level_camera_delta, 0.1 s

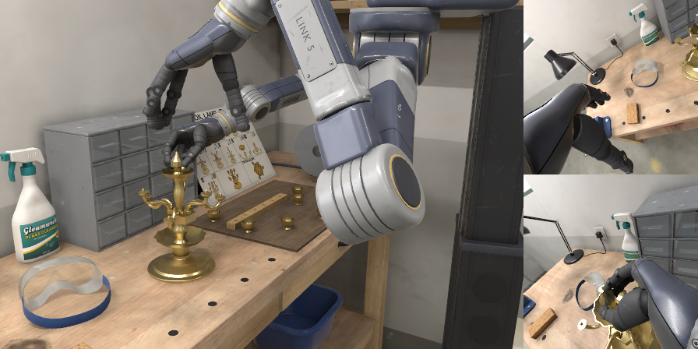R -183 281 1084, -25 57 -78, -95 0 30, 19, tips 15 29 124, 23 63 126, 5 63 125, -10 40 59, -21 40 54. L -82 123 694, 0 100 0, 96 0 -28, 96, tips 15 12 123, 21 -106 124, 4 -106 125, -13 -107 122, -28 -104 102. Base. Camera 536, 0 28 96, 100 0 0

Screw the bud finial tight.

R500500501500506500485t503532487i498482493m500486493r500501499l500501498 L500500500500500500500 B500500500
